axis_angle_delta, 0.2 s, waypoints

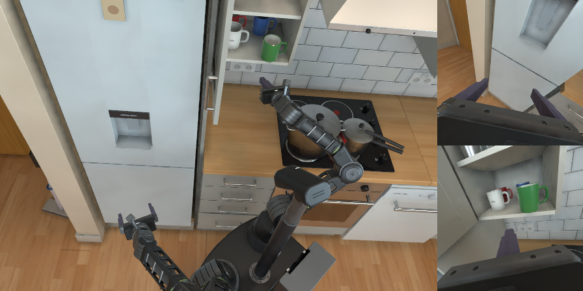R 460 -453 1366, 85 -44 -27, -46 -89 0, 0. L 458 240 1074, 74 -34 -57, -37 -93 7, 110. Camera -149 543 2419, 37 -47 -80, -70 -71 9

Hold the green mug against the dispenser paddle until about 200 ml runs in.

right position: 0.5 -1.5 0.7; rotation: 0.15 0.43 -0.89 1.1; gripper: 4.0
left position: 0.0 0.0 0.0
